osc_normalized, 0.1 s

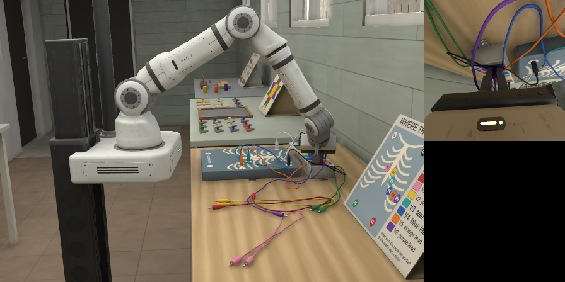R 644 121 866, 9 69 -72, -99 14 0, 10. Base. Camera 410 -1461 1312, -8 97 -23, 100 7 -3

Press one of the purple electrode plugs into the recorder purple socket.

[0.000, 0.000, 0.003, 0.000, 0.000, 0.000, 0.53, 0.000, 0.000, 0.000]
